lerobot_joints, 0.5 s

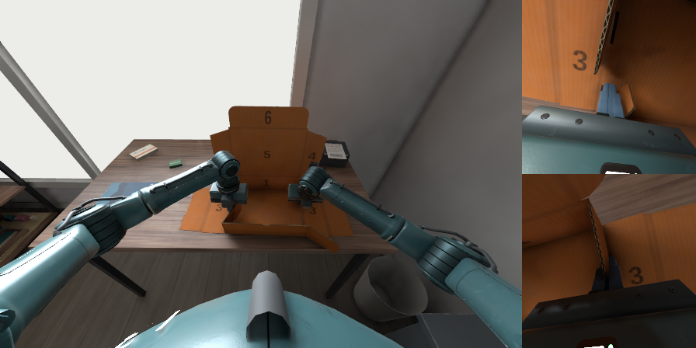R joints 46 26 -59 88 31 -80 53, 553 -132 18, 42 -2 -91, -4 -100 0, 3. L joints 55 23 -66 81 57 -94 49, 493 112 24, -2 2 -100, -3 -100 -2, 0. Torso joints 313. Base. Camera 111 2 548, 74 2 -67, 3 -100 0
{"right_j1.pos": 45.5, "right_j2.pos": 25.6, "right_j3.pos": -59.4, "right_j4.pos": 88.2, "right_j5.pos": 30.9, "right_j6.pos": -79.7, "right_j7.pos": 53.2, "right_grip.pos": 2, "left_j1.pos": 55.2, "left_j2.pos": 22.6, "left_j3.pos": -66.1, "left_j4.pos": 81.4, "left_j5.pos": 57.4, "left_j6.pos": -94.3, "left_j7.pos": 49.4, "left_grip.pos": 0, "t1.pos": 312.8, "forward.pos": 0.0, "left.pos": 0.0, "turn_left.pos": 0.0}

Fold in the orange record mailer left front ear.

{"right_j1.pos": 44.7, "right_j2.pos": 26.3, "right_j3.pos": -58.6, "right_j4.pos": 88.2, "right_j5.pos": 31.8, "right_j6.pos": -77.9, "right_j7.pos": 52.9, "right_grip.pos": 3, "left_j1.pos": 49.0, "left_j2.pos": 45.4, "left_j3.pos": -53.5, "left_j4.pos": 88.2, "left_j5.pos": 76.5, "left_j6.pos": -86.6, "left_j7.pos": 31.4, "left_grip.pos": 0, "t1.pos": 312.4, "forward.pos": 0.0, "left.pos": 0.0, "turn_left.pos": 0.0}
